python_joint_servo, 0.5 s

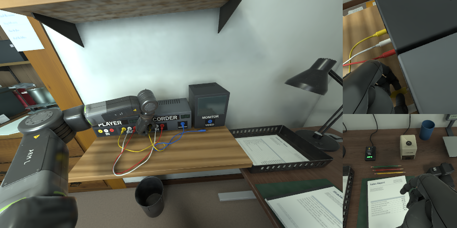R joints 138 64 -97 120 -89 101 -35, 458 -279 163, 38 42 -82, 18 -91 -38, 50, tips 15 2 125, 15 91 125, 7 43 74, -10 40 66, -21 39 60. L joints 127 68 -112 104 -101 100 -11, 497 434 32, 49 -8 -87, 54 -75 38, 0, tips 18 -36 105, 19 -57 107, 6 -45 63, -10 -43 56, -22 -42 51. Torso joints 180. Base. Head 33 22. Camera 157 50 407, 71 50 -50, 53 -84 -9
right.servo_j([2.402, 1.109, -1.688, 2.098, -1.561, 1.768, -0.603])
right.gripper.move(0.050)
right.move_thumb(0.015, 0.002, 0.125)
right.move_index(0.015, 0.091, 0.125)
right.move_middle(0.007, 0.043, 0.074)
right.move_ring(-0.010, 0.040, 0.066)
right.move_little(-0.021, 0.039, 0.060)
left.servo_j([2.215, 1.179, -1.960, 1.823, -1.758, 1.746, -0.192])
left.gripper.move(0.000)
left.move_thumb(0.018, -0.036, 0.105)
left.move_index(0.019, -0.057, 0.107)
left.move_middle(0.006, -0.045, 0.063)
left.move_ring(-0.010, -0.043, 0.056)
left.move_little(-0.022, -0.042, 0.051)
torso.move(0.180)
base.move(0.000, 0.000, 0.000)
head.move(0.569, 0.383)

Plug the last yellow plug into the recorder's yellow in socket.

right.move_thumb(0.015, 0.003, 0.125)
left.servo_j([2.215, 1.179, -1.960, 1.818, -1.758, 1.745, -0.195])
left.gripper.move(0.004)
left.move_thumb(0.017, -0.033, 0.106)
left.move_index(0.018, -0.059, 0.107)
left.move_ring(-0.011, -0.043, 0.055)
left.move_little(-0.021, -0.041, 0.052)
